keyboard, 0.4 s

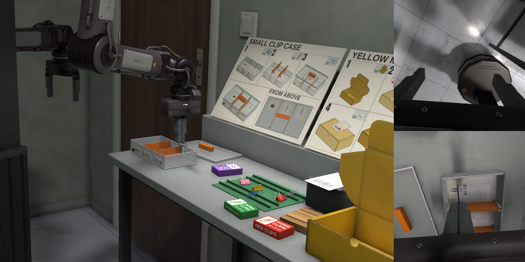R -36 402 1520, 0 100 0, -82 0 -57, 1. L -453 342 1822, 0 100 0, 86 0 -50, 110. Base. Camera 1274, 1 24 97, 100 -4 0

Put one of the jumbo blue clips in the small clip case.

R> f36 e1 z2
